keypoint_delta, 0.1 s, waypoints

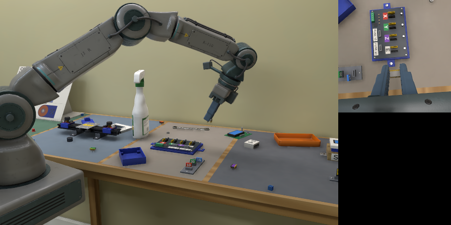R 130 263 1038, -42 89 18, 40 0 92, 17. Base. Camera 382, 0 23 97, 100 1 0

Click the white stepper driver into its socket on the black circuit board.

R460530520507500516493500484 B501500500
